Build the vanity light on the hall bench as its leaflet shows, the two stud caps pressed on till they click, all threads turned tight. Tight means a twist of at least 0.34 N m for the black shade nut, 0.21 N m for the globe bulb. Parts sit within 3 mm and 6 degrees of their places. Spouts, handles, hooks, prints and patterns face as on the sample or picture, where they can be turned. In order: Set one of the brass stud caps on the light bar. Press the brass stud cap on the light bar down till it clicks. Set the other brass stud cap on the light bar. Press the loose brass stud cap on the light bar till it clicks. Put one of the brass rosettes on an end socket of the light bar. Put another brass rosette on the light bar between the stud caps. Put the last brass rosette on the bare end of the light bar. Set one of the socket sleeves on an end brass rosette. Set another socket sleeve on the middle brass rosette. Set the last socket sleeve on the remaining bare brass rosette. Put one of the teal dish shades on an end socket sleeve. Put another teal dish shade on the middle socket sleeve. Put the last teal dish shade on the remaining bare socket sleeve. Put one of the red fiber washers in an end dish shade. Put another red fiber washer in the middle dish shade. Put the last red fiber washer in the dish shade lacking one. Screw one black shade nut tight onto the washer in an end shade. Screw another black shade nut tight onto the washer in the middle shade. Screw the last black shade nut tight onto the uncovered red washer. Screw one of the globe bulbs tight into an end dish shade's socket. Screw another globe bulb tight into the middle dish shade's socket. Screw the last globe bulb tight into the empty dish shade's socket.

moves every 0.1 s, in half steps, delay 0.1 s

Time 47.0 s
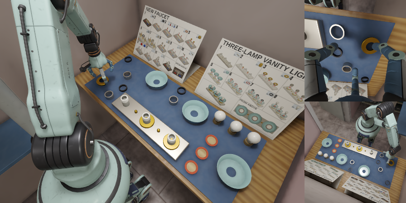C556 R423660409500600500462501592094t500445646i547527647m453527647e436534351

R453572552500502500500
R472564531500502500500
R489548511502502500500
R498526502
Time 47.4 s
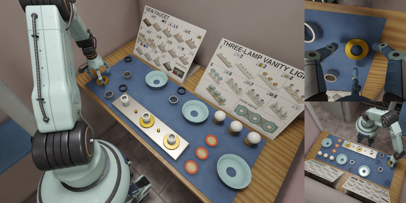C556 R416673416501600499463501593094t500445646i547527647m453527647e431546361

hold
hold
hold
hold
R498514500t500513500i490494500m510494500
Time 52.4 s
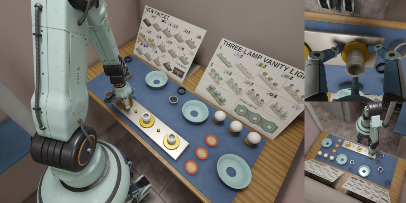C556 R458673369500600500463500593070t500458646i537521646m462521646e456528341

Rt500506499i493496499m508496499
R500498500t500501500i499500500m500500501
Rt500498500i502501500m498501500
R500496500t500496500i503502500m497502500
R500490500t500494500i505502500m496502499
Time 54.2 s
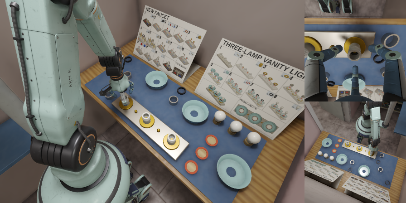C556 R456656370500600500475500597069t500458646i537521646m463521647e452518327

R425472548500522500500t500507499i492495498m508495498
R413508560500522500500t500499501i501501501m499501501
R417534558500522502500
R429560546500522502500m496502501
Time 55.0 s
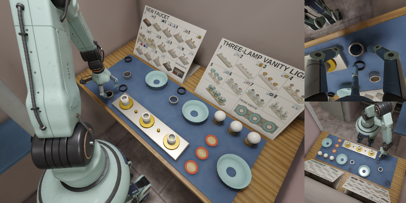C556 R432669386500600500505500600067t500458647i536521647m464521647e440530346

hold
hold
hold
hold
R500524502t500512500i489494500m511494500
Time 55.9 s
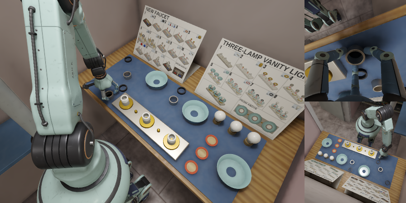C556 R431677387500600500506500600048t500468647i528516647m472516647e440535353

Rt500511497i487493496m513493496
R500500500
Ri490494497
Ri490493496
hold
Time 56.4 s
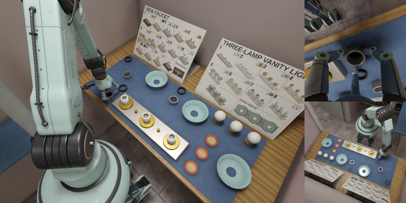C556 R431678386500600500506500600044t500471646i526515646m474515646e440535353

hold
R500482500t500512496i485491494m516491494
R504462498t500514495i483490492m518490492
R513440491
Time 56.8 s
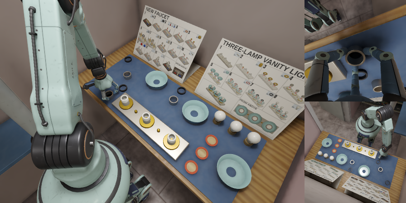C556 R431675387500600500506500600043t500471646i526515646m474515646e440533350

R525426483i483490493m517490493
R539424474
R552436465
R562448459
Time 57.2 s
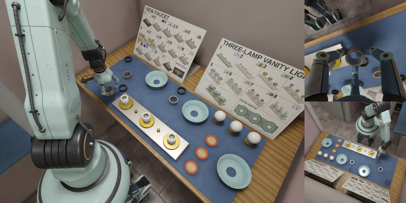C556 R438660382500600500506500600043t500471646i525515646m474515646e445522335

R568458456
R571472454
R569486454
R548506466
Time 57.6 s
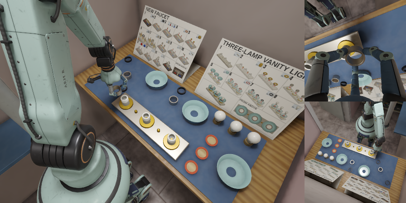C556 R453652372500600500506500600043t500471646i525515646m474515646e451516323

R525522483
R508520496
hold
hold
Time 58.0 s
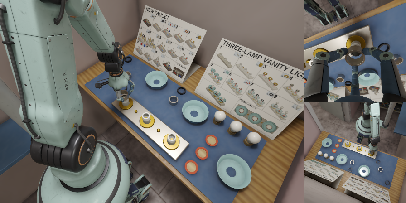C556 R458655368500600500506500600043t500471646i525515646m474515646e452517325

hold
hold
R500506502
R500512502
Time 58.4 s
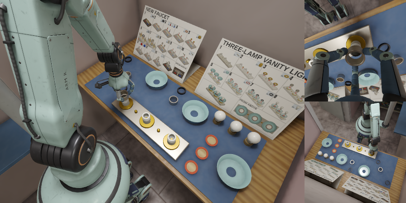C556 R458655369500600500506500600043t500471646i525515646m474515646e452518326

R500516502
R500518500
R500528500
R498538500i485490493m517491493
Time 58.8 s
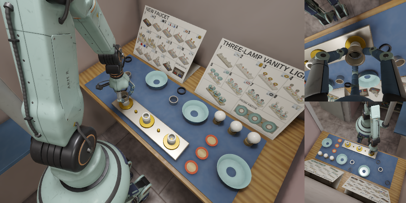C556 R458659369500600500506500600043t500471646i525515646m474515646e453520330

R500544500
R500540500
R500528498
R500514500
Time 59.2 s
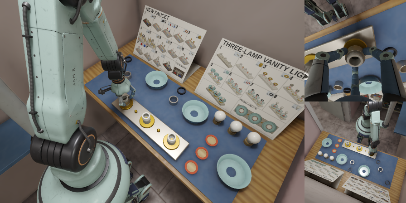C556 R458668369500600500506500600043t500471646i526515646m474515646e455525337

R500506500
hold
hold
R500498500t500511496i488492495m513493495
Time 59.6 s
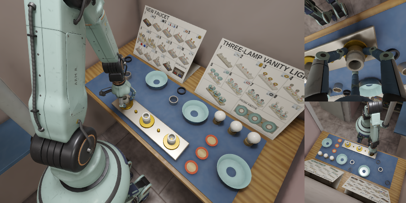C556 R458669369500600500506500600043t500471646i526515646m474515646e455525338

Rt500504499i496497499m505498499
R500498500t500499500i501500500m499500500
R500494500t500497500i502501500m497501500
R500480500t500495500i504502500m496502500
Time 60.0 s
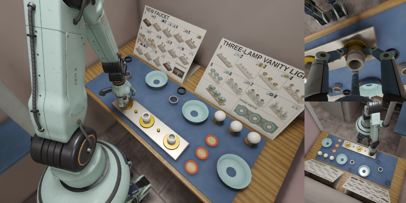C556 R458669369500600500506500600046t500469646i527515646m473516646e455525337

R500462500500498500500t500489500i509506500m490505500
R500438506500494500500i508505500m492505500
R499424518500494500500t500494500m495503500
R497444550500494500500
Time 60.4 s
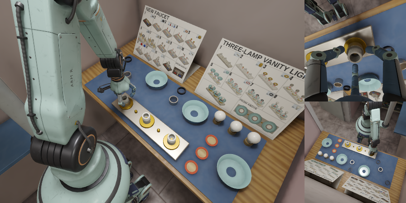C556 R458658370500600500504500600065t500459646i535520646m465520646e452518327

R494476580500494502500
R493502596500494502500
R495518598500494500500
R495526594500494500500
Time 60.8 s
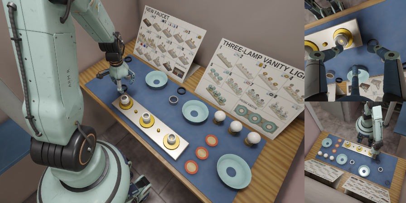C556 R457654387500600500499500600067t500458646i536521646m464520646e452523336

R495530594500492500500
R495532594502492500500
R493534594502494500500
R493538590502494500500
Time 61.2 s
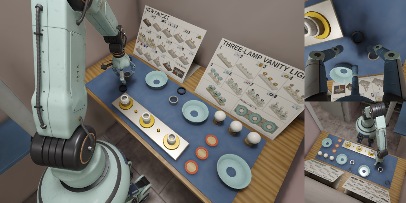C556 R456660407500600499494501600067t500458646i536521646m464520646e452535351

R496542584502494500500
R497538562502494500500
R498532536
R499518514
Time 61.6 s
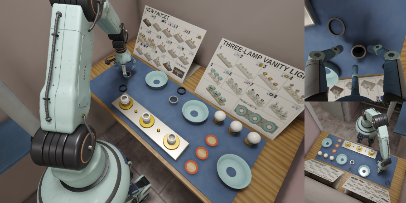C556 R455668423499600499490501599067t500458646i536521646m464520646e451547361

hold
hold
hold
R500500500
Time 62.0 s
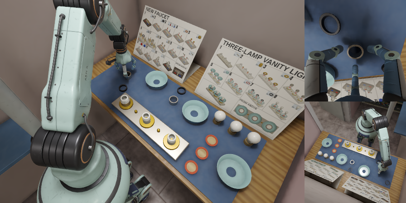C556 R455670424500600500490500599067t500458646i536521646m464520646e451547361

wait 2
R500524500t500512500i490494500m510494500
R500546500500498498500
R500540500t500510500i491494500m509495500
R500518502t500503499i495497499m505497499
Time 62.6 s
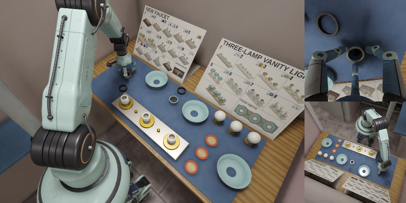C556 R455676424500600500489500599048t500469647i528516646m472516647e451551364

R500506500t500506498i492496497m508496497
Rt500509497i490495496m511494496
Rm510494497
Ri491495497
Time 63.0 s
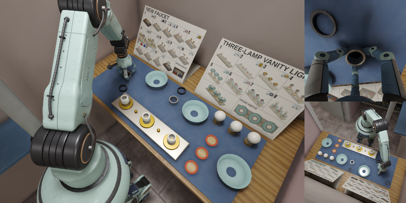C556 R455677424500600500489500599043t500470646i526515646m475515646e451551364

Rt500507498
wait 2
R500484496t500512496i485491495m515491494
R505466488t500516494i481489492m519488491
R514448465
R523440441m519489491
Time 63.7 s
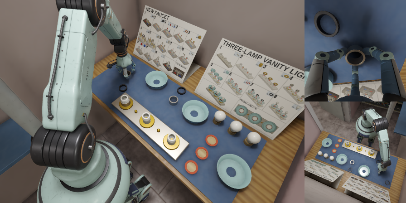C556 R455672422500600500489500599042t500471646i525514646m475514646e452545360

R532446422t500514495i483490493m518490492
R535456410m517490492
R535466408
R537470406t500513495i484490493
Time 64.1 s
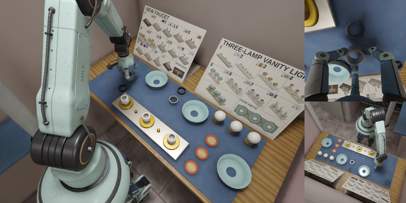C556 R462662405500600501489499599042t500471646i525514646m475514646e455532346

R539474404m516490493
R537476406
R537476406
R537476406
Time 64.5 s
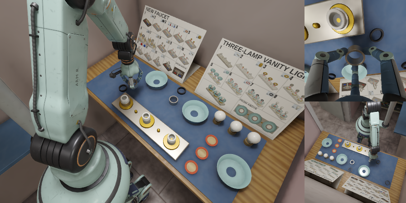C556 R470656384500600501489499599042t500471646i525514646m475514646e458522332

R537476406
R537478404
R537480404
R537486406
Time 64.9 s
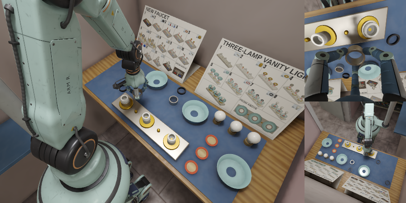C556 R478651363500600501489499599042t500471646i525514646m475514646e458515317

R537498406
R535510414
R523522443
R511530473
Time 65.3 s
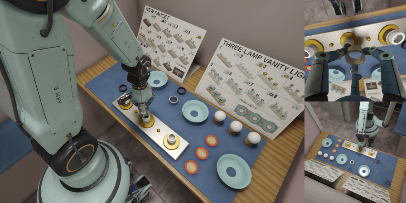C556 R485652344500600501489499599042t500471646i525514646m475514646e459513310

R506522492498500500500
R502508498
hold
hold
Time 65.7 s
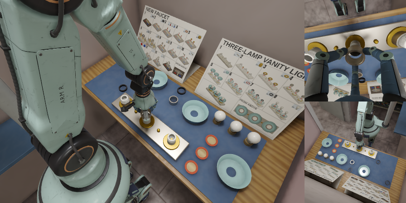C556 R486655342500600500489500599042t500471646i525514646m475514646e462514312

hold
hold
R500504500
R500510500
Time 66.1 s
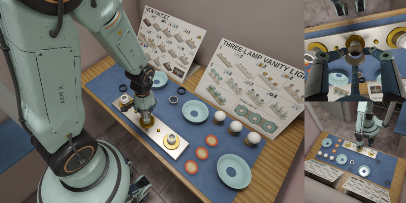C556 R486655342500600500489500599042t500471646i525514646m475514646e462515313

R500514500
R500518502
R500528500
R498538500
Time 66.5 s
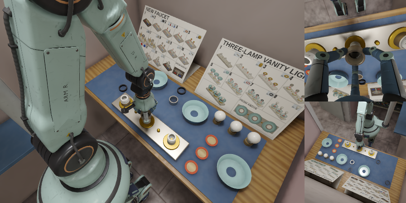C556 R486660342500600500489500599042t500471646i525514646m475514646e465517317

R500542500
R500540500
R500528500
R500516500
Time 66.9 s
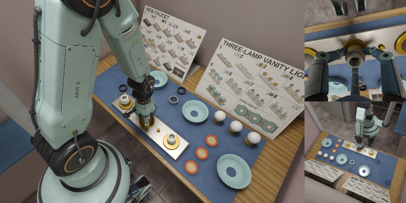C556 R486668342500600500489500599042t500471646i525514646m475514646e471522324

hold
hold
Rt500510497i488492495m512492495
R500498500t500503499i496497499m504497499
R500496500t500499500i501501500m499501500
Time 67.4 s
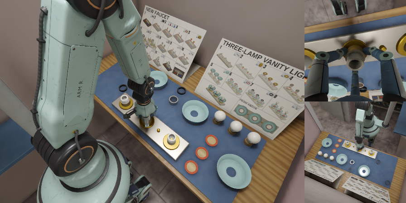C556 R486669342500600500489500599043t500470646i526514646m475514646e471522324

R500494500t500497500i503502500m497502500
R500480500t500496500i504503500m496503500
R502462502t500489500i509506500m490506500
R506438506500498500500t500491500i508505500m492505500
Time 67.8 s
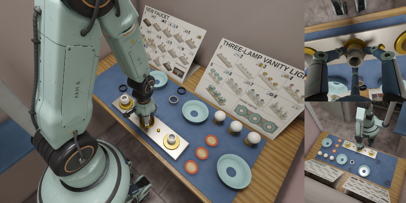C556 R486664342500600500489500599054t500464646i530517646m470517646e468519320

R515424515500496502500
R542446536500496502500i502501500
R567484560500496500500
R578514570500496500500
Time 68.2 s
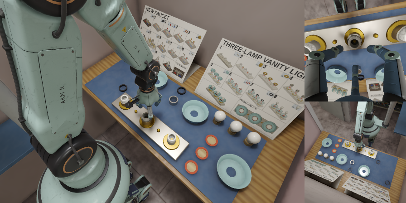C556 R495653349500600500486500599067t500458646i536521646m464521646e465516315

R578528570500496500500
R575536568500496500500
R573538566502496498500
R571544564502496498500
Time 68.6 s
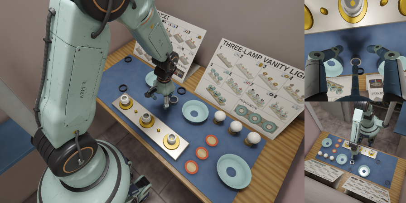C556 R511660364499600500483500599067t500458646i536521646m464521646e477527327

R565548559
R548544543500496498500
R527534523
R510518509
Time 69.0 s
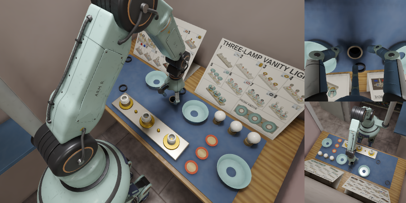C556 R522669373500600499480501598067t500458646i536521646m464521646e485537336

R502506502502500500500
hold
hold
R500500500
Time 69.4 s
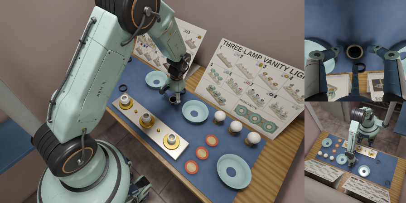C556 R522670373500600500480500598067t500458646i536521646m464521646e486538336

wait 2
R500526498t500511500i490494500m510494500
R502546498
R502540500t500511500i491495500m509495500
R500518500t500503499i496498499m504498499
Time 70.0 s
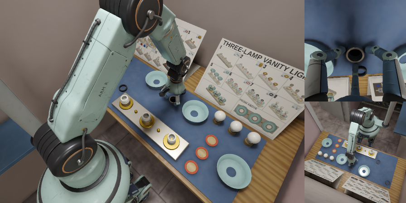C556 R522676373499600500480500598049t500468646i528516646m472516646e488542338

Rt500505499i492496498m508496498
Rt500508497i489494496m510494496
Rt500507498i490494497
Ri491494497m509495497
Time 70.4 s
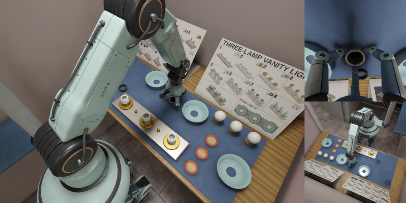C556 R522677373500600500480500598043t500470646i526515646m475514646e489542339

hold
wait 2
R500484500t500511496i485491494m515492494
R500464496t500515494i481489491m519489491
R497446472t500516494m519489491
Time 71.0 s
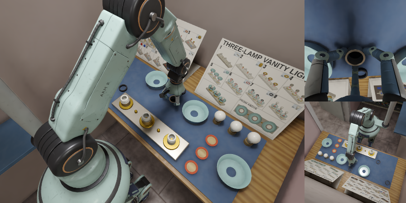C556 R522674373500600500480500598042t500471645i525514646m475514645e487540337

R493440446i481488491
R490446427
R488456417
R489466413
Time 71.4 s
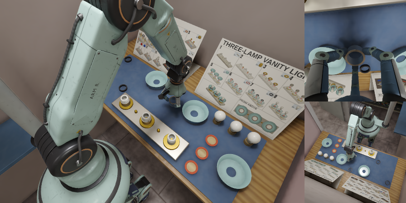C556 R520662358500600501480499598042t500471645i525514645m475514645e482529326

R489470411
R489474409
R489474407
R489478409
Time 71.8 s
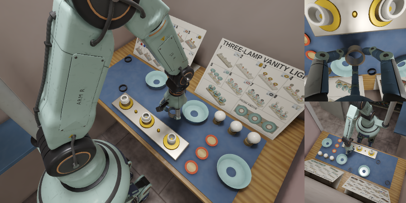C556 R518656339500600501480499598042t500471645i525514645m475514645e477521314

R489480409
R489484407
R489490411
R491504435
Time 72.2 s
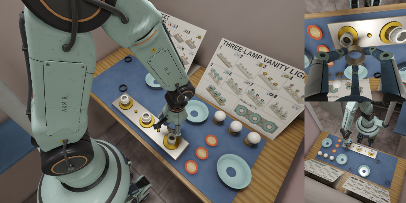C556 R515653319500600501480499598042t500471645i525514645m475514645e472516305

R496516464
R501514486
hold
hold
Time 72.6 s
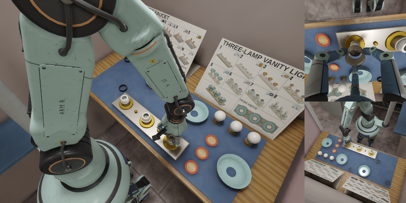C556 R515655314500600500480500598042t500471645i525514645m475514645e474516304

hold
hold
R500506500
R500512500
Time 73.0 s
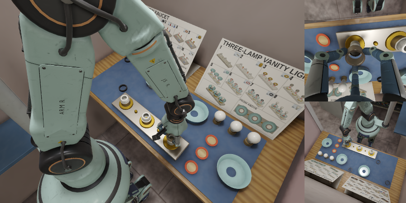C556 R514656314500600500480500598042t500471645i525514645m475514645e474517304

R500516502
R500518502
R498526500
R498536500
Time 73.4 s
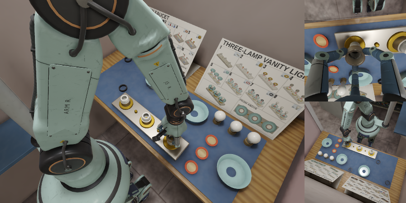C556 R514660314500600500480500598042t500471645i525514645m475514645e478519305

R500544500
R500542500
R500528500
R500514500
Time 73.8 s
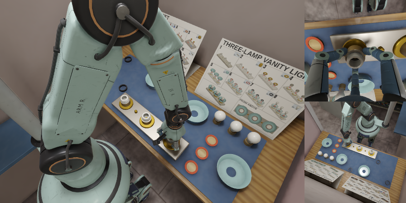C556 R514668314500600500480500598042t500471645i525514645m475514645e486524308

hold
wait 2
Rt500512496i485491494m514491494
R500498500t500504499i495497499m505497499
R500496500t500499500i501500500m499501500
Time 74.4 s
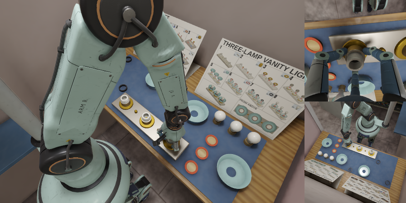C556 R514669314500600500480500598042t500470646i525514646m475514645e486524308

R500494500t500497500i503501500m497502500
R500482500t500495500i504502500m496502500
R500462500t500482500i516509500m484509500
R506436506t500472501i524515501m476514501
